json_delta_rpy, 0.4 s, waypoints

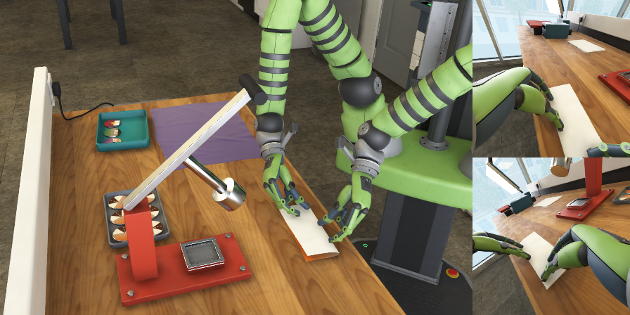R 486 -248 893, 16 75 -64, 98 -20 1, 11, tips 16 21 147, 16 61 144, 6 33 81. L 543 -156 902, 37 -43 -82, -77 -64 -1, 30, tips 16 -8 146, 15 -73 144, 6 -34 81. Camera 1420 60 1634, -76 -40 -52, -47 88 0

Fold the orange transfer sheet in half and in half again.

{"right": {"position": {"x": -1.1, "y": -0.9, "z": -2.1}, "rotation": {"roll": -0.3, "pitch": 0.0, "yaw": 0.1}, "thumb": {"thumb_x": -5.7, "thumb_y": -2.0, "thumb_z": -0.6}, "index": {"index_x": -0.8, "index_y": -0.9, "index_z": 0.0}, "middle": {"middle_x": 0.2, "middle_y": 0.2, "middle_z": -0.3}}, "left": {"position": {"x": 4.9, "y": 4.5, "z": -4.0}, "rotation": {"roll": 0.0, "pitch": 0.0, "yaw": -0.1}, "grip": 0.25, "thumb": {"thumb_x": -1.3, "thumb_y": 0.4, "thumb_z": -0.4}, "index": {"index_x": -0.7, "index_y": 0.0, "index_z": -0.1}, "middle": {"middle_x": 0.1, "middle_y": 0.2, "middle_z": 0.8}}}
